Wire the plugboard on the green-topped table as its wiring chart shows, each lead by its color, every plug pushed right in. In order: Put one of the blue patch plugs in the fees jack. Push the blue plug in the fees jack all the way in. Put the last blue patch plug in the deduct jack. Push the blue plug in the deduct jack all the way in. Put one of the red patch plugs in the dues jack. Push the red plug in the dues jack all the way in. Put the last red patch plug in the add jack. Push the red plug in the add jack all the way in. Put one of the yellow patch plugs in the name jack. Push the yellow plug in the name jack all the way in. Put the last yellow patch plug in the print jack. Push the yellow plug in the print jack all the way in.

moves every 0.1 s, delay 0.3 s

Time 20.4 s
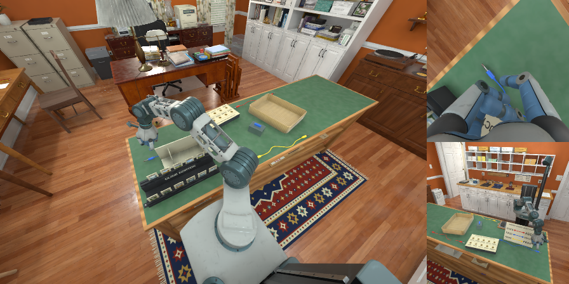C550 R404668381481598493583520552000t500519632i518500658m500481597r482500658e476583351 E470550

hold
hold
hold
hold
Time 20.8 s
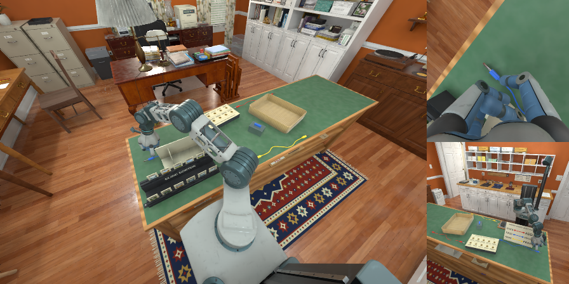C550 R405675378482598490587520546000t500519632i518500658m500481597r482500658e474586351 E470550

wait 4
R495508496
R491516492500499500500
R490521491
R493521493
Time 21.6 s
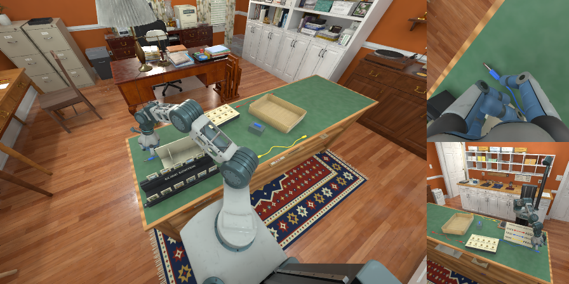C550 R405675378482598490586521546000t500519632i518500658m500481597r482500658e474586351 E470550

R497518496
R499516498
R500510500
hold
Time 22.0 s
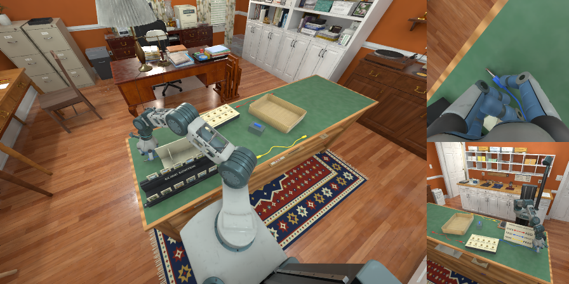C550 R401683375482598490586520547000t500519632i518500658m500481597r482500658e470589351 E470550

hold
Ri494500500r506500500
Ri491500500r509500500
hold
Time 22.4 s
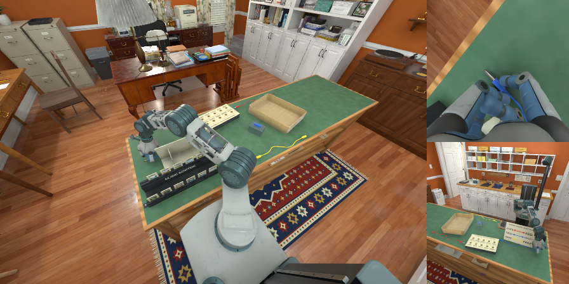C550 R401686374482598490586521547000t500519632i518500657m500481597r482500658e469591351 E470550

Ri491500499r509500499
Ri492500497r509500497
Ri492500495r509500495
Ri497500496r504500496
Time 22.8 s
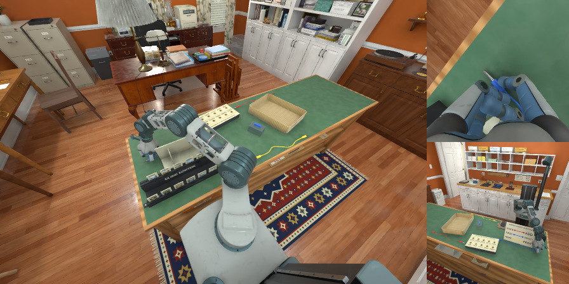C550 R401685375482598490586521547000t500519632i514500659m500481597r486500659e469591351 E470550

Ri501500498r499500498
Ri503500498r497500498
Ri502500498r497500498
Ri500500498r499500498
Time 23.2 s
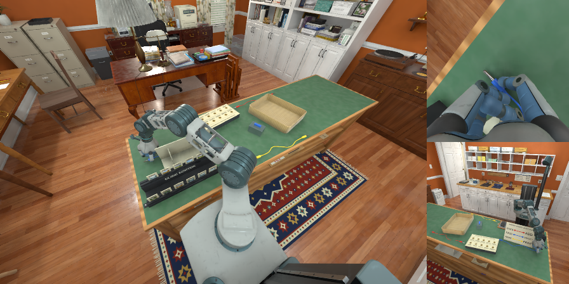C550 R401686374482598490586521547000t500519632i514500658m500481597r486500658e469591351 E470550

Ri498500501r502500501
hold
hold
R495501504497502506500
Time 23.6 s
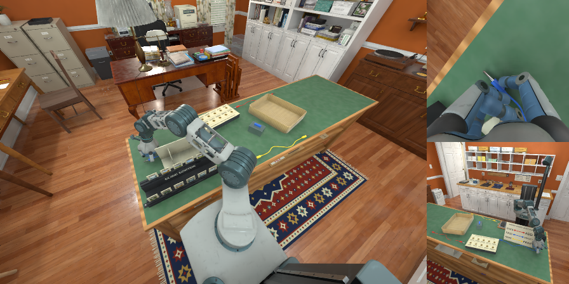C550 R401686374482598490586520547000t500519632i515500656m500481597r484500656e469591351 E470550

R491501507494504512500i498500500r503500500
R492501509491505517500i497500499r503500499e520508518
R493502507491504519500r504500498e522510518
R495502505491504518500i496500498r504500497e521510516
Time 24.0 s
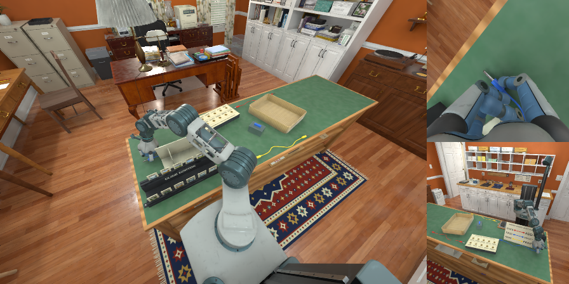C550 R399685376474596487585529543000t500519632i514500658m500481597r486500658e471592353 E470550

R496502504493503516500i496500497
R498502503495502510500i495500496r504500496
R500501501r503500497
hold
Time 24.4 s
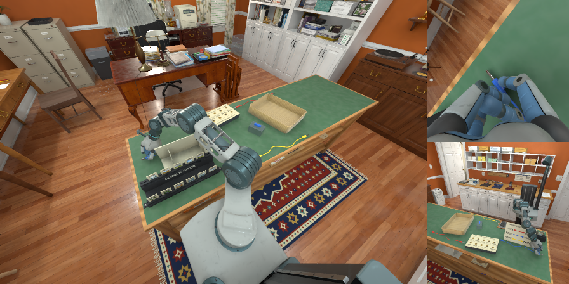C550 R396685377454586479579551535000t500519632i514500658m500481597r487500658e477595359 E470550

Ri496500498r502500499
Ri497500499r503500500
Ri504500499r495500499
Ri509500499r491500499
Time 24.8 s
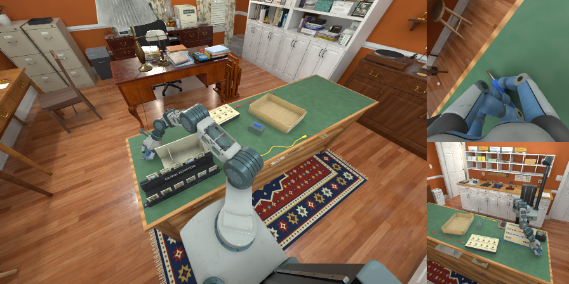C550 R396685378449583477576556533000t500519632i513500656m500481597r486500656e480597361 E470550

hold
Ri505500501r496500500
Ri500500502r501500501
Ri498500502r503500502
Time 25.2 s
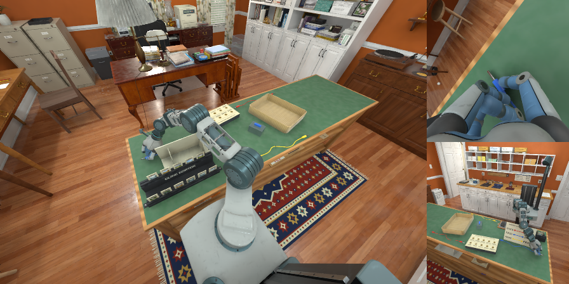C550 R396685378448583477576556533000t500519632i517500655m500481597r481500656e480597361 E470550

hold
Rr502500501
hold
hold
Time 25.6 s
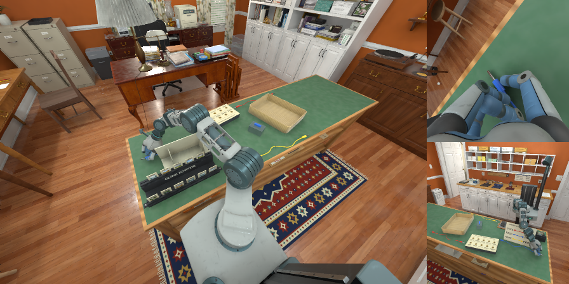C550 R396685378448583477576556533000t500519632i519500657m500481597r480500657e480597361 E470550

R500501500499499504500
R501502500497499508500
R502503501495500511500
R501503499494499512500
R501503499495499511500
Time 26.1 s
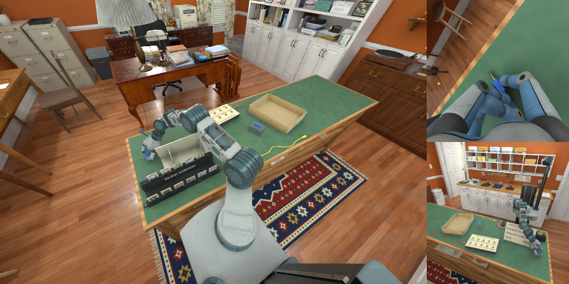C550 R396685378447582477575558533000t500519632i518500657m500481597r482500657e480597361 E470550

R501503500496500509500
hold
R500501500499500502500
hold
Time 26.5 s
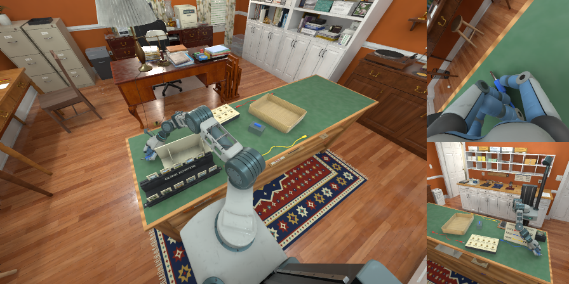C550 R396686377436571471565571529000t500519632i518500657m500481597r482500657e484602365 E470550

hold
hold
hold
Ri491500500r509500500
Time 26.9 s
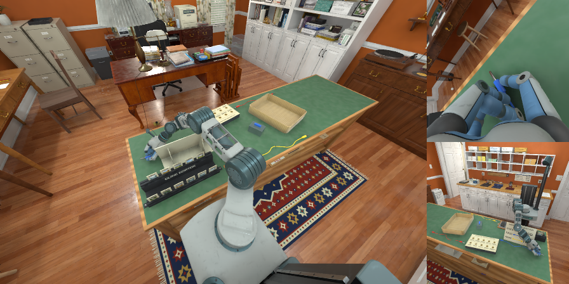C550 R396686377432567469561574527000t500519632i518500657m500481597r482500657e485604367 E470550

hold
hold
Ri493500499r507500499
Ri489500497r511500497
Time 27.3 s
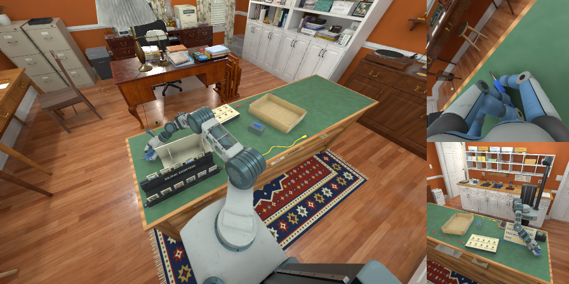C550 R396686377432567469561574527000t500519632i517500657m500481597r483500658e485604367 E470550

Ri487500496r514500495
Ri485500494r517500492
Ri482500490r517500490
Ri483500491r516500491
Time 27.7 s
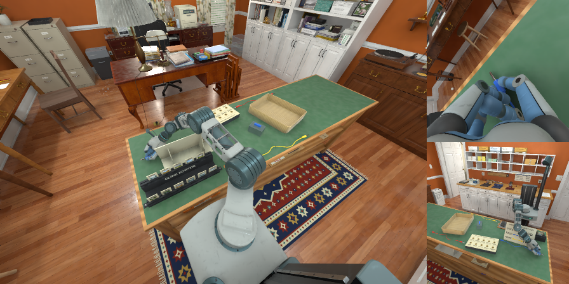C550 R396685377433567469561574527000t500519632i513500660m500481597r487500660e485604367 E470550

hold
hold
R500500500
R499498500
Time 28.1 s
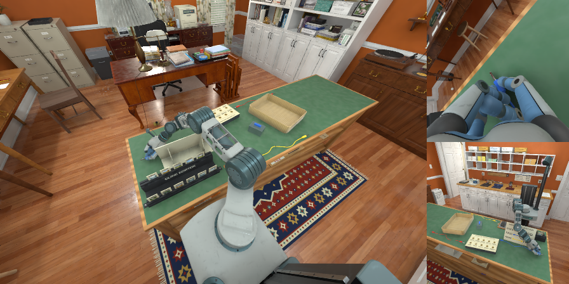C550 R396685377432567469561574527000t500519632i513500660m500481597r487500660e485604367 E470550

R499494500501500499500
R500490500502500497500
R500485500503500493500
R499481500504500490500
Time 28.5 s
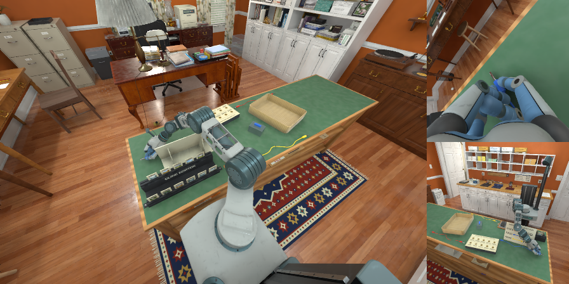C550 R396685377433567469562574527000t500519632i513500660m500481597r487500660e485603366 E470550

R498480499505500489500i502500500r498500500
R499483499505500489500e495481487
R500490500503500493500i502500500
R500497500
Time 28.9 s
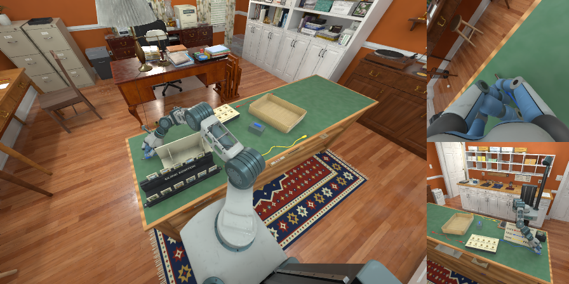C550 R396678378440575473569566531000t500519632i507500658m500481597r493500657e484596363 E470550

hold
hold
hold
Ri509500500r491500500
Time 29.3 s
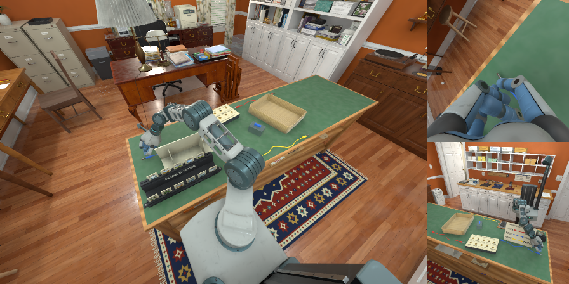C550 R396675377446581476574559533000t500519632i509500658m500481597r491500657e483592360 E470550

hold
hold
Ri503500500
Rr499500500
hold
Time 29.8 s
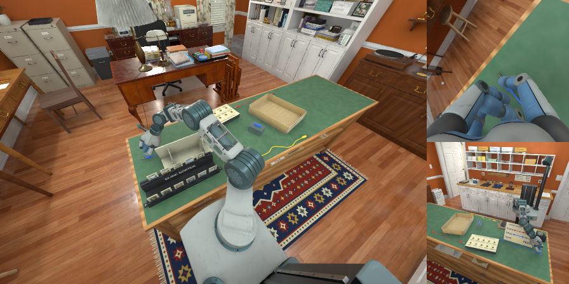C550 R396675377446581476574559533000t500519632i517500658m500481597r483500657e483592360 E470550

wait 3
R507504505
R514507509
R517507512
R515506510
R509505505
